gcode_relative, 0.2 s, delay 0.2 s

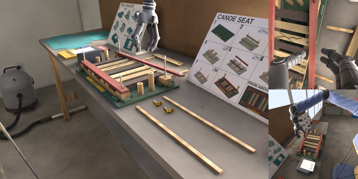R 832 -6 931, -21 1 -98, 97 16 -21, 47, tips 0 -36 177, 15 34 178, -15 34 178. Base. Camera 256 -957 1244, 42 80 -43, 86 -50 -8

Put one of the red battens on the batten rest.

G91 G1 X-0.7 Y0.2 Z-1.3 A0.0 B0.3 C0.0 S47.5
